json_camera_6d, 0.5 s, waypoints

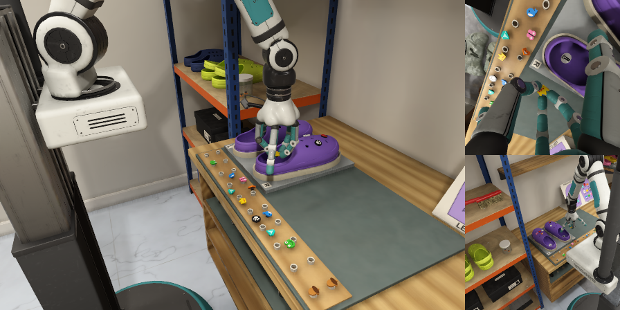R 119 -10 841, 5 87 49, 100 -6 0, 15, tips 0 -16 147, 101 -33 139, 9 13 147, -9 12 147, -105 -34 136. Base. Camera 541, -5 -87 -49
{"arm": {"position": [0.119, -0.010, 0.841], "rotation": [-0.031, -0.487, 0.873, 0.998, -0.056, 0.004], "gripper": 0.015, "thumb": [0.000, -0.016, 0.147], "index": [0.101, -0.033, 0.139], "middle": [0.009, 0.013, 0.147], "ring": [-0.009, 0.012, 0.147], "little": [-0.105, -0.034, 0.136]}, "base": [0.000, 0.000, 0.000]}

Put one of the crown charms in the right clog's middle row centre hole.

{"arm": {"position": [0.218, -0.094, 0.900], "rotation": [-0.188, -0.458, 0.869, 0.982, -0.057, 0.182], "gripper": 0.001, "thumb": [0.000, -0.012, 0.145], "index": [0.100, -0.032, 0.139], "middle": [0.007, 0.010, 0.145], "ring": [-0.007, 0.010, 0.145], "little": [-0.099, -0.033, 0.139]}, "base": [0.000, 0.000, -0.001]}
